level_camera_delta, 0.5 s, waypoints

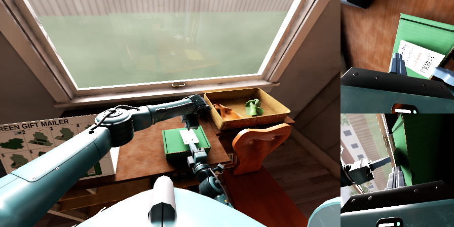R 105 512 335, -16 18 97, 3 98 -18, 0. L 92 492 441, -5 95 31, 16 31 -94, 0. Base. Camera 613, 0 67 74, 100 0 0

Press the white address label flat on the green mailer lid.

R500505498500500500499 L503532501501500500500
